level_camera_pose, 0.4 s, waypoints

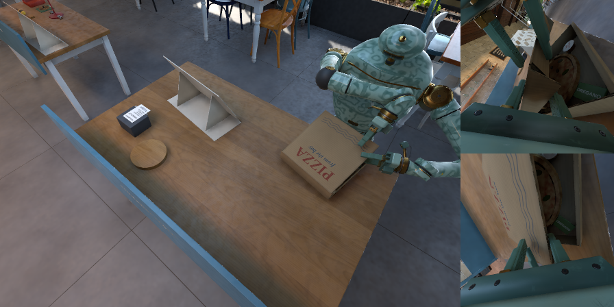R 566 775 635, -43 85 -32, 65 53 54, 44. L 566 812 585, -89 19 41, 31 92 24, 46. Base. Camera 924, 0 80 60, 100 0 0
R641694409457585468565553554044 L642703396411519541531592524046 B500500500

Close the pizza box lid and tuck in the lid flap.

R643694411457584468565554554043 L642703397412520542531592523038
